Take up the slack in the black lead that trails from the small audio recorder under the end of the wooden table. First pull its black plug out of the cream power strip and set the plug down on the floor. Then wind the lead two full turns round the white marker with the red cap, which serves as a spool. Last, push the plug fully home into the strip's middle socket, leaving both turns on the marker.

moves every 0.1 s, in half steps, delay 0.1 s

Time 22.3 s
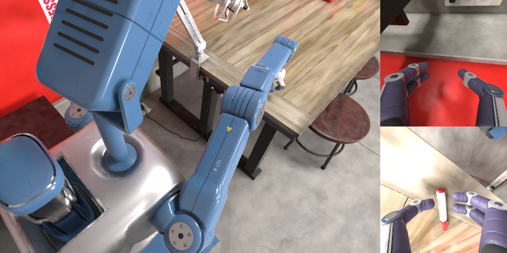C554 R577680428503599516401500514030t500476630i512522630m488523630e530615347 L417746542465574558422512438056t500537645i512464647m488464647e425650444

R498516496497500500500
R498518496496500502500
R496518492
R493518489
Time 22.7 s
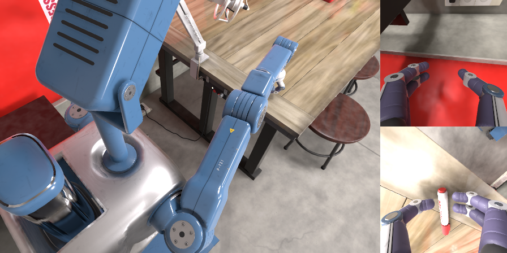C554 R578684429502599513401500515030t500476630i512522630m488523630e533621349 L418746542465574558422512438056t500537645i512464647m488464647e425650444

R490514487
R490510487
hold
hold
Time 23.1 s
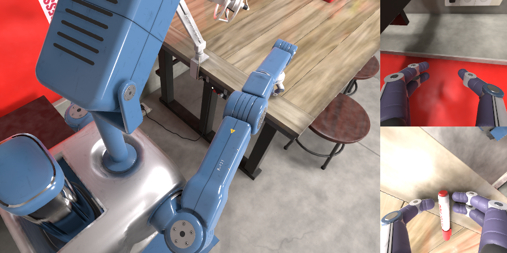C554 R579686429502599514401500515030t500476630i512522630m488523630e533622350 L417745542465574558422512438056t500537645i512464647m488464647e425650444

hold
R490502487t500505500i500495500m500495500
hold
Rm500495500
Rt500503500i500495500m500495500
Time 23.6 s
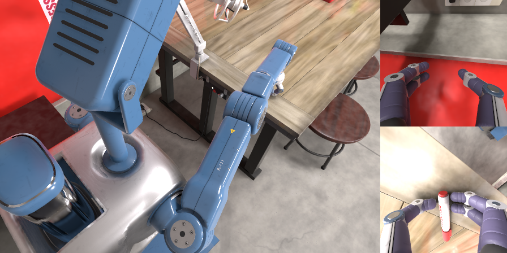C554 R579686429502599514401500515022t500480630i512519630m488519630e533622350 L417745542465574558422512438056t500537645i512464647m488464647e425650444

Rt500503500i500495500m500495500
Rm500495500
Rt500503499i500496500m500495500
Rt500502498i500498499m500498499
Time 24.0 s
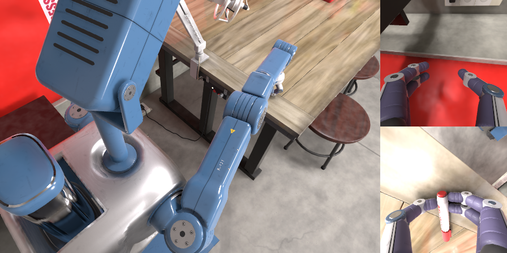C554 R579686429502599514401500515015t500482630i512514630m488514631e533622350 L417746542465574558422512438056t500537645i512464647m488464647e425650444

Rt500510493i500492496m500492495
Rt500517488i500486492m500486491
R490496487t500519487i500484491m500484490
R489492484t500519489i500483491m500483491
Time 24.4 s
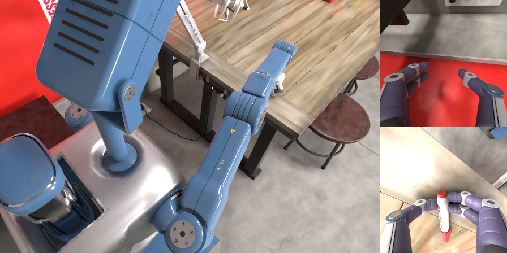C554 R579686429502599513401500515011t500485627i512513629m488513629e533622350 L418746542465574558422512438056t500537645i512464647m488464647e425650444

R488486483
R489482481
R489476481i500483490m500483490
R490472480
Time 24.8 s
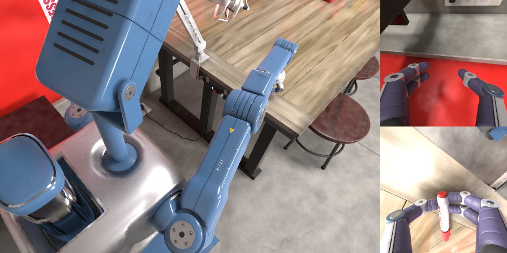C554 R578683428502599514401500515011t500485628i512513630m488513630e532620349 L417746542465574558422512438056t500537645i512464647m488464647e425650444

R490470480
R490470480
R491482483
hold
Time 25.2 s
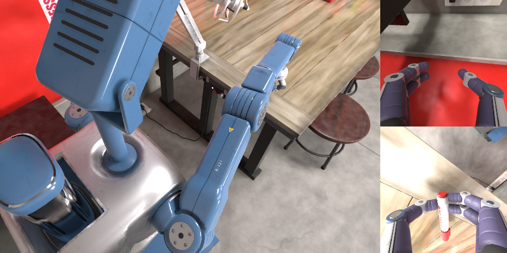C554 R578677426502599514401500515011t500485628i512513630m488513630e531616347 L417746542465574558422512438056t500537645i512464647m488464647e425650444

hold
R492500491
R490498490
R479492484498506506500
R466484479497516513500
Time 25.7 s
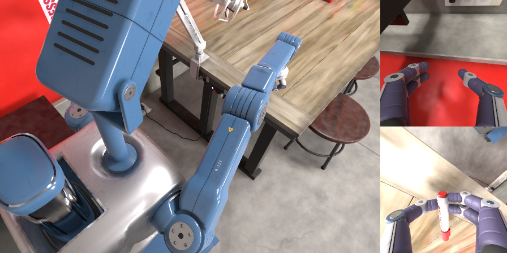C554 R578677426501599513401499515011t500485628i512513630m488513630e531615347 L418746542465574558422512438056t500537645i512464647m488464647e425650444

R454474472494524521500
R443466469492530527500
R437462464488534531500
R434462461486538535500
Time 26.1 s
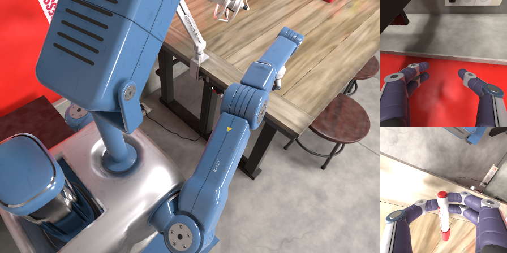C554 R567670421485599509409483538011t500485628i512513630m488513630e529610345 L417746542465574558422512438056t500537645i512464647m488464647e425650444

R434464461485540536500
R440466463483540535500t500518490i500483489m500483489
R446470466482540537500
R453476469482540537500
